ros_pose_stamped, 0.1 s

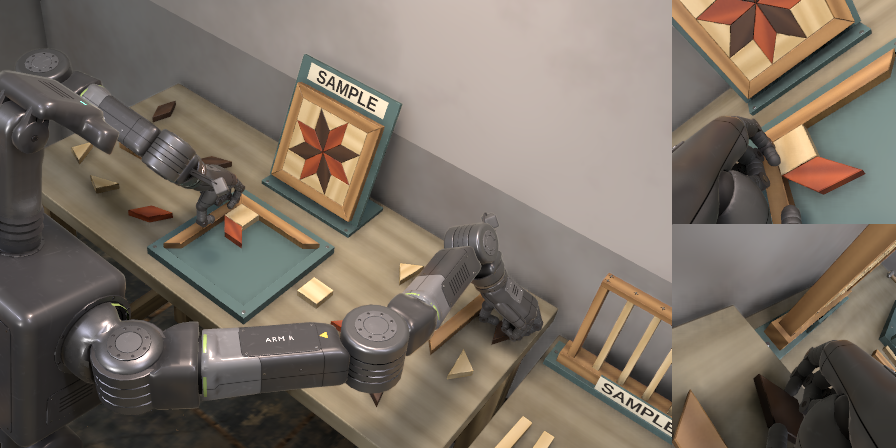R 672 -514 6, 4 1 -100, 34 -94 0, 17, tips 17 24 107, 17 68 108, 6 44 69, -10 40 62, -21 40 56. L 490 39 46, 0 -4 -100, -100 -5 0, 25, tips 17 -19 106, 17 -74 107, 6 -44 72, -10 -41 63, -21 -39 57. Base. Camera -311 -770 1074, 62 41 -67, 63 -77 10
right_pose: {position: {x: 0.6721, y: -0.5144, z: 0.0059}, orientation: {x: -0.985, y: -0.174, z: -0.019, w: 0.004}}
right_gripper: {position: 0.0170}
right_thumb: {thumb_x: 0.0175, thumb_y: 0.0237, thumb_z: 0.1067}
right_index: {index_x: 0.0172, index_y: 0.0677, index_z: 0.1079}
right_middle: {middle_x: 0.0061, middle_y: 0.0437, middle_z: 0.0692}
right_ring: {ring_x: -0.0099, ring_y: 0.0403, ring_z: 0.0617}
right_little: {little_x: -0.0210, little_y: 0.0397, little_z: 0.0561}
left_pose: {position: {x: 0.4904, y: 0.0388, z: 0.0456}, orientation: {x: 0.724, y: -0.690, z: 0.014, w: 0.013}}
left_gripper: {position: 0.0249}
left_thumb: {thumb_x: 0.0166, thumb_y: -0.0192, thumb_z: 0.1064}
left_index: {index_x: 0.0168, index_y: -0.0745, index_z: 0.1074}
left_middle: {middle_x: 0.0063, middle_y: -0.0436, middle_z: 0.0722}
left_ring: {ring_x: -0.0099, ring_y: -0.0409, ring_z: 0.0635}
left_little: {little_x: -0.0214, little_y: -0.0394, little_z: 0.0573}
base: {forward: 0.0000, left: 0.0000, turn_left: 0.000}

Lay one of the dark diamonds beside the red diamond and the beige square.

right_pose: {position: {x: 0.6725, y: -0.5141, z: 0.0201}, orientation: {x: -0.985, y: -0.174, z: -0.019, w: 0.003}}
right_gripper: {position: 0.0020}
right_thumb: {thumb_x: 0.0177, thumb_y: 0.0287, thumb_z: 0.1044}
right_index: {index_x: 0.0181, index_y: 0.0596, index_z: 0.1047}
right_middle: {middle_x: 0.0061, middle_y: 0.0437, middle_z: 0.0673}
right_ring: {ring_x: -0.0099, ring_y: 0.0402, ring_z: 0.0596}
right_little: {little_x: -0.0211, little_y: 0.0394, little_z: 0.0547}
left_pose: {position: {x: 0.4761, y: 0.0887, z: 0.0475}, orientation: {x: 0.747, y: -0.664, z: 0.012, w: 0.009}}
left_gripper: {position: 0.0250}
left_thumb: {thumb_x: 0.0167, thumb_y: -0.0189, thumb_z: 0.1063}
left_index: {index_x: 0.0168, index_y: -0.0746, index_z: 0.1074}
left_middle: {middle_x: 0.0063, middle_y: -0.0432, middle_z: 0.0735}
left_ring: {ring_x: -0.0100, ring_y: -0.0410, ring_z: 0.0644}
left_little: {little_x: -0.0208, little_y: -0.0389, little_z: 0.0592}
base: {forward: -0.0001, left: 0.0000, turn_left: 0.000}
